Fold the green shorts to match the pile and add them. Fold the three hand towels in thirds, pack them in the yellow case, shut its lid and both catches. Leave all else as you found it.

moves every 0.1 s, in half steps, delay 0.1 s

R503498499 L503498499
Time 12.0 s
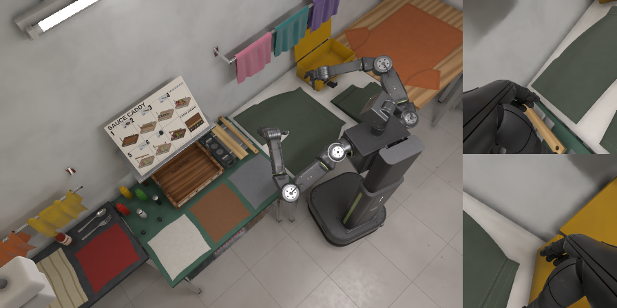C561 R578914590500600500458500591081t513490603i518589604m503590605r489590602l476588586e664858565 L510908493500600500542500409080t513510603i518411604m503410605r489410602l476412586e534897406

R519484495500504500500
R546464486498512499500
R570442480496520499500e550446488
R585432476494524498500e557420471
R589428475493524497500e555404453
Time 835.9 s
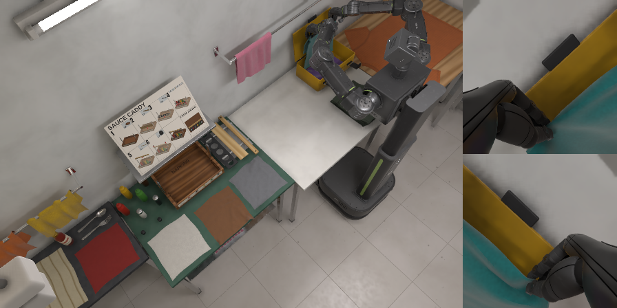C561 R614878678487598516436480574000t513530606i519542606m503543605r489538602l477540592e708833636 L581878651487598515564520426001t512469605i516457606m503454605r489462602l477460592e581828554

R492512503507500505500 L494512504509500506500
R492512503509500506500 L491512505509500506500e496528505
R492512503508500507500e493506502 L492512503506500507500e498528506
R495512502 L493512502505500504500e496528505
R497512501 L496512499e499518504
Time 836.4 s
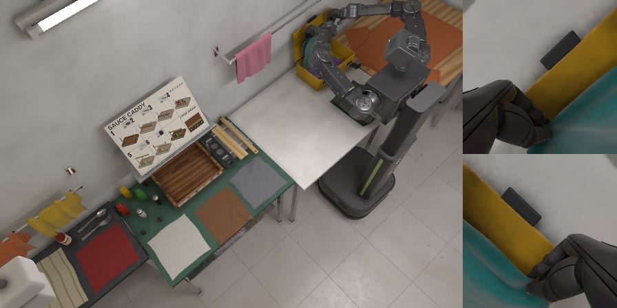C561 R612881680482596521438473573000t513530606i519542606m503543605r489538602l477540592e708835636 L580882653482596520563527427001t512469605i516457606m503454605r489462602l477460592e580832554

R499512497 L499512497
R501512496 L500512496
R500512496 L500512496
R501512496 L500512496
R504510491 L506510491
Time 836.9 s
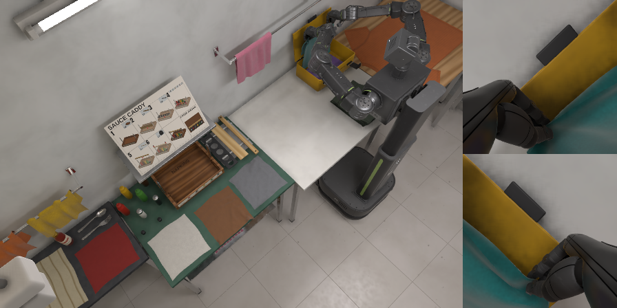C561 R612884680482596521438473573000t513530606i519542606m503543605r489538602l477540592e707837637 L579884653482596521563527427001t512469605i516457606m503454605r489462602l477460592e580834554

R510510485499500497500 L510510485498500499500
R514508480 L514510480
R517508479497500497500 L516508476497500497500
R515508478 L516508476
R515510478497500497500 L515508478497500497500
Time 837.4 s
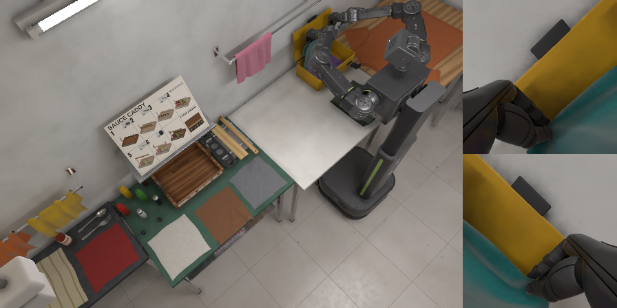C561 R614887678483597520437474574000t513530606i519542606m503543605r489538602l477540592e710837636 L582887650483597520563526427001t512469605i516457606m503454605r489462602l477460592e578834554

R515510478 L515510478
R515510478497500497500 L515510478496500499500
R515510478 L515510478496500499500
R516510476497500497500 L515510478497500497500e499494497
R518516475 L517516474497500497500e497498497
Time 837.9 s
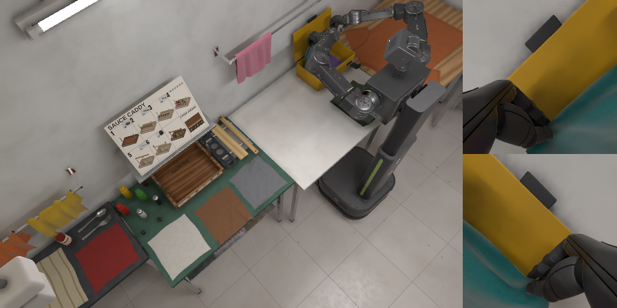C561 R617889674485597518437477574000t513530606i519542606m503543605r489538602l477540592e713838636 L585889646485597518563523426001t512469605i516457606m503454605r489462602l477460592e577834553

R522520472496500499500 L520520471497500497500
R523524470496500499500 L523524468497500497500
R523524468497500497500 L525526469497500497500
R523526468497500497500 L523526468496500499500
R523526468497500497500 L523526468496500499500
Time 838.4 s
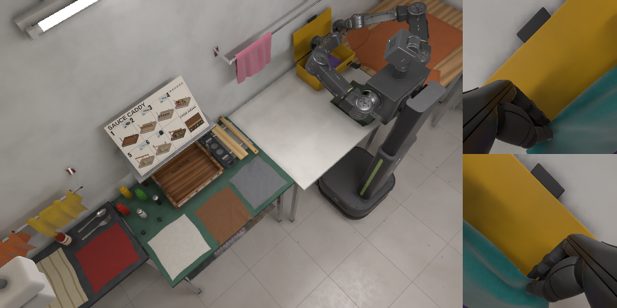C561 R622894668487598516437479575000t513530606i519542606m503543605r489538602l477540592e717840636 L590894641486598516564521426001t512469605i516457606m503454605r489462602l477460592e576834552

R523526468497500497500e516506498 L523526468496500499500
R523526468497500497500e514502497 L523528468497500497500
R523526468497500497500 L523528468497500497500e502498501
R523528470 L523528468497500497500e504496501
R522526472496500499500 L522524472
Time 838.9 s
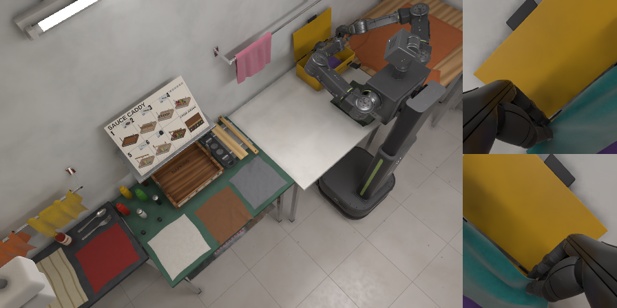C561 R627900662488598514436482575000t513530606i519542606m503543605r489538602l477540592e721842635 L595900635488598514564518425001t512469605i516457606m503454605r489462602l477460592e575835551

R521526474 L519524473
R519524473 L518522475498500499500
R518522475499500497500 L517524474497500497500
R517522474 L519524473
R518522475499500497500 L519524473
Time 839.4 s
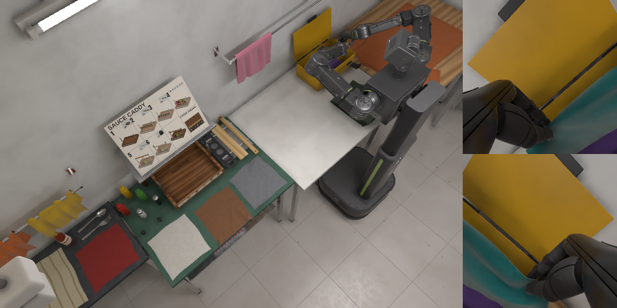C561 R631906657489599513436483575000t513530606i519542606m503543605r489538602l477540592e724844634 L599906630489599512564516425001t512469605i516457606m503454605r489462602l477460592e575836552

R518522475 L518522475498500499500
R518522475498500499500 L518522475
R518524475 L518522475498500499500
R518524475498498499500 L518524475
R518524475499500497500 L518524475499500497500e503508503
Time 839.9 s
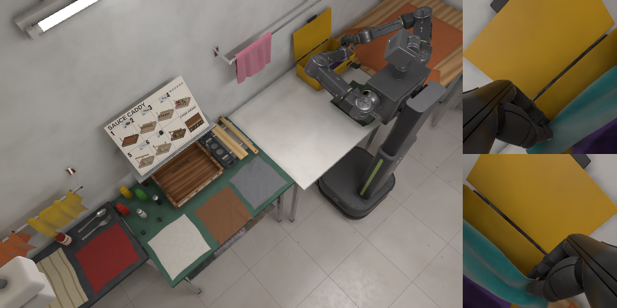C561 R635911653490599512436484575000t513530606i519542606m503543605r489538602l477540592e727847633 L603911625490599512564515425001t512469605i516457606m503454605r489462602l477460592e575839552

R519522473 L518524475
R518522475499500497500 L518522475498500499500
R518522475 L516522476498500499500
L514514482
R506508490498500499500 L507508488
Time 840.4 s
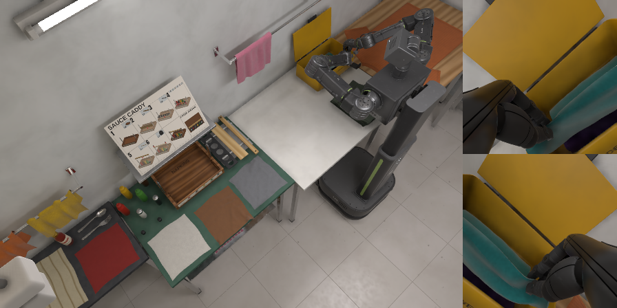C561 R639915649491599511436486575000t513530606i519542606m503543605r489538602l477540592e729848633 L607915621491599511564514425001t512469605i516457606m503454605r489462602l477460592e576840553

L502502494
hold
hold
hold
R503496493502500501500 L503496493
R506494490 L506494490502500501500
